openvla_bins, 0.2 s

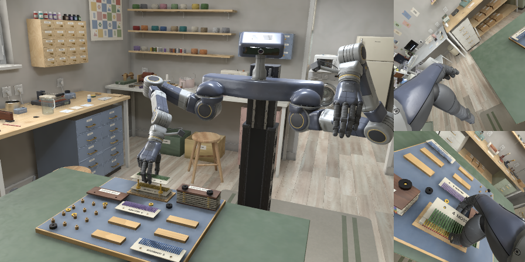R -177 182 1343, -2 96 29, -36 26 -90, 54, tips 16 12 124, 24 82 126, 6 82 125, -10 42 58, -22 41 52. L 422 -11 1016, -3 96 29, 36 -26 90, 96, tips 15 12 123, 21 -106 124, 4 -106 125, -13 -107 122, -28 -104 102. Base. Camera 1482, 3 -96 -29

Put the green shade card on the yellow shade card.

128 129 128 128 128 128 105 128 128 128 128 128 128 128 128 128 128 128 128 128 128 128 128 128 128 128 128 128 255 128 128 128 128 128 128 128 128 128 128 128 128 128 128 128 128 128 128
